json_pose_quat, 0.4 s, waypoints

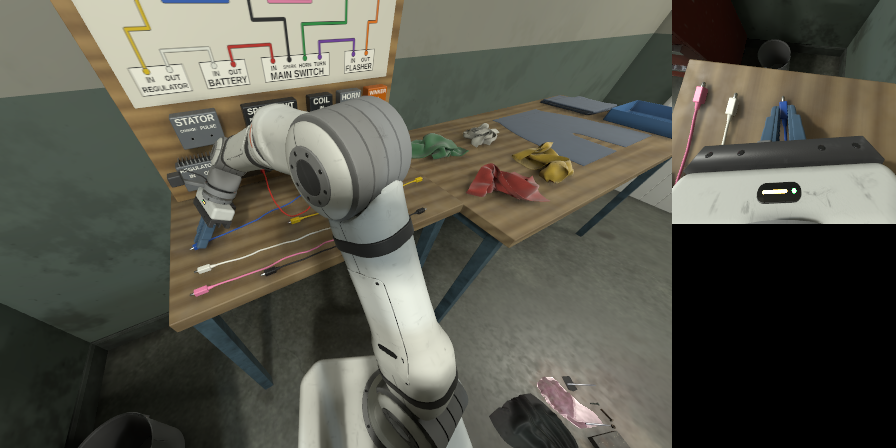R 394 449 838, -36 49 -79, 81 59 0, 11. Base. Camera 5 145 1255, 71 -5 -70, -7 -100 0
{"arm": {"position": [0.394, 0.449, 0.838], "rotation": [0.289, -0.429, -0.843, -0.145], "gripper": 0.011}, "base": [0.000, 0.000, 0.000]}

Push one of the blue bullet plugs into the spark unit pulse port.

{"arm": {"position": [0.377, 0.470, 0.874], "rotation": [0.275, -0.502, -0.801, -0.173], "gripper": 0.000}}
